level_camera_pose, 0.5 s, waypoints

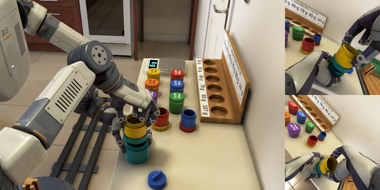R -18 454 578, 0 100 0, 98 1 18, 51, tips 15 11 125, 23 78 125, 5 77 125, -10 43 56, -22 42 51. L -20 545 586, 35 45 -82, -92 0 -39, 58, tips 16 -11 125, 24 -84 126, 6 -84 125, -11 -43 56, -22 -42 51. Base. Camera 582, 0 54 84, 100 0 0
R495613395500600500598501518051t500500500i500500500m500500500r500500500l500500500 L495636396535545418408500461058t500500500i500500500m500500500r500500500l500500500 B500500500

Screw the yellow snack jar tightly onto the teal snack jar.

R496616394499600500598501518037t501528494i499485497m501487496r500499500l501500500 L495636396535545418408500461043t502467493i499517498m500515497r500501500
